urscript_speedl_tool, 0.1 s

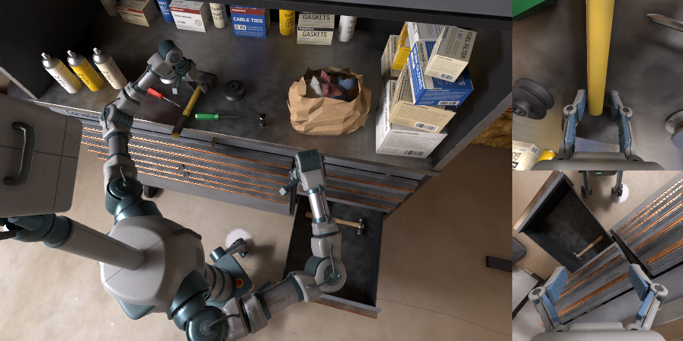R 88 1017 402, 0 100 0, -62 0 78, 96. L -319 967 848, 22 97 8, -92 18 36, 39. Base. Camera 2127, -8 90 43, 100 8 0

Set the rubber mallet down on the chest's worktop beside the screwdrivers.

speedl(in_tool([0.000, 0.000, 0.000, 0.00, 0.00, 0.00]), a=5) # right
rq_move(0) # right
speedl(in_tool([-0.002, 0.005, -0.006, -0.01, 0.14, -0.05]), a=5) # left
rq_move(255) # left
set_base([0.000, 0.000, 0.00])
